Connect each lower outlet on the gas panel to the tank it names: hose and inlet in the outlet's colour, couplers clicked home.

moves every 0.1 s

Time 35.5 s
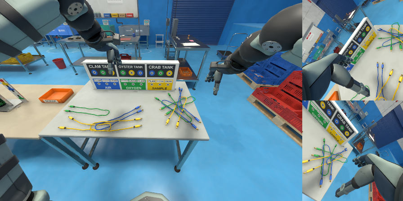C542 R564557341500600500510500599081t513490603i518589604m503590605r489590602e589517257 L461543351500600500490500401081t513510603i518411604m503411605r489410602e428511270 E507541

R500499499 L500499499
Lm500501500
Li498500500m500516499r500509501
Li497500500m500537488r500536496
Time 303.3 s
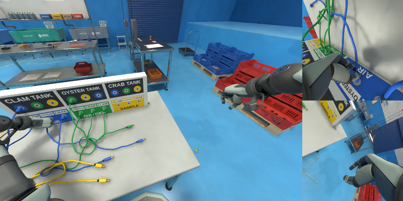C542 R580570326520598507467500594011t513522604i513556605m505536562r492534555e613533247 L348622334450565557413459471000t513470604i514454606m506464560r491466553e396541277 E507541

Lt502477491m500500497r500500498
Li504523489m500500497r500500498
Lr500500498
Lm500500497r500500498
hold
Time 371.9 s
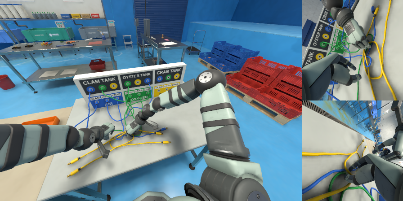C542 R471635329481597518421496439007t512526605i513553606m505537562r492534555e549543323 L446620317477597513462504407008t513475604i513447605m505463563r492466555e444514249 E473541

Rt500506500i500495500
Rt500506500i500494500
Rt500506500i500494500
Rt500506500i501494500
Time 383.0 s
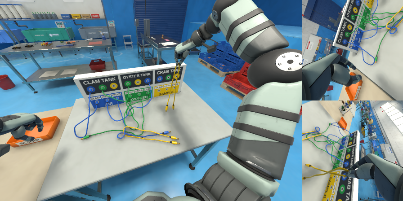C542 R535547378502597526402497521000t512535606i513547606m505538553r492536547e570523303 L397576293479598502498501400011t512477604i513445605m505463563r492466555e404518200 E473541

R515498523501516500500 L473479487499494499500
R515499522501516500500 L481485491499495500500
R515499521501515500500 L489491494e495505501
R513499519500513500500 L496495497500499500500e496504502
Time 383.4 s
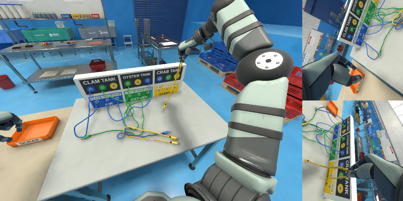C542 R542547388508597525410496543000t512535606i513547606m505538553r492536547e565523306 L390571290479598499504500400011t512477604i513445605m505463563r492466555e400522197 E473541

R510499516500511500500 L498498498500499500500e498501502
R507499511501509500500e485504509
R506499507501506500500e489504507
R503499503500503500500e493502504
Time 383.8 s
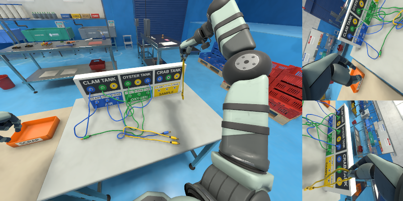C542 R545547393510597524415496553000t512535606i513547606m505538553r492536547e559525310 L390571289479598499505500400011t512477604i513445605m505463563r492466555e400523196 E473541

Re497501502 L501499499
hold
hold
hold
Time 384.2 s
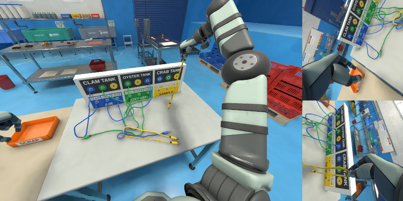C542 R545547393511597524415496553000t512535606i513547606m505538553r492536547e558525310 L390571290479598499505500400011t512477604i513445605m505463563r492466555e400523197 E473541

hold
hold
L501500499
hold
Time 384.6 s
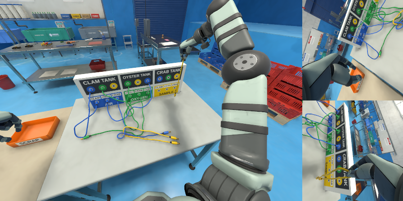C542 R545547393511597524415496553000t512535606i513547606m505538553r492536547e558525310 L390571290479598499505500400011t512477604i513445605m505463563r492466555e400523197 E473541

hold
hold
hold
hold
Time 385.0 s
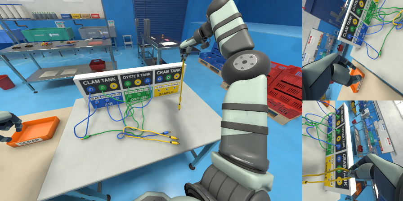C542 R545547393511597524415496553000t512535606i513547606m505538553r492536547e558525310 L390571290479598499505500400011t512477604i513445605m505463563r492466555e400523197 E473541

hold
hold
hold
hold
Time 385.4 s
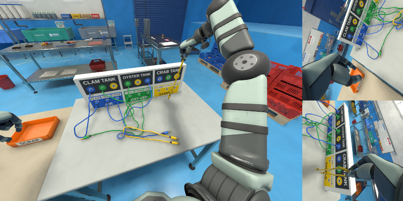C542 R545547393511597524415496553000t512535606i513547606m505538553r492536547e558525310 L390571290479598499505500400011t512477604i513445605m505463563r492466555e400523197 E473541

hold
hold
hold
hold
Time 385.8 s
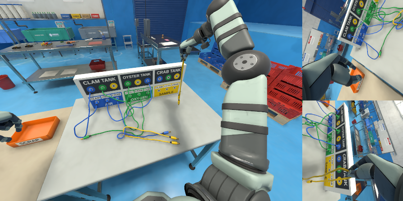C542 R545547393511597524415496553000t512535606i513547606m505538553r492536547e558525310 L390571290479598499505500400011t512477604i513445605m505463563r492466555e400523197 E473541

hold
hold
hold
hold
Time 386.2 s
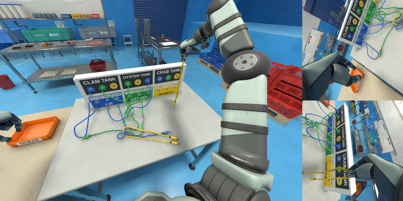C542 R545547393511597524415496553000t512535606i513547606m505538553r492536547e558525310 L390571290479598499505500400011t512477604i513445605m505463563r492466555e400523197 E473541

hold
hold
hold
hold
